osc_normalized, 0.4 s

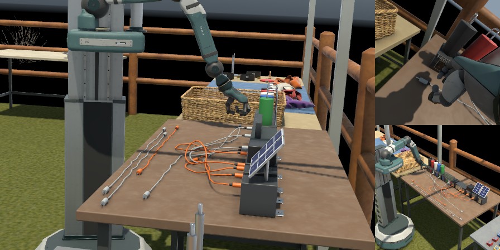R 86 613 55, -20 1 -98, 35 93 -6, 11, tips 17 29 106, 17 65 108, 6 43 74. Base. Camera 2352 84 498, -97 13 -21, 13 99 4

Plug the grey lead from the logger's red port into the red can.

[-0.016, 0.060, -0.146, 0.063, -0.113, 0.155, 0.77, 0.000, 0.000, 0.000, 0.000, 0.000, 0.000, 0.000, 0.000, 0.000, 0.000, 0.000, 0.000]
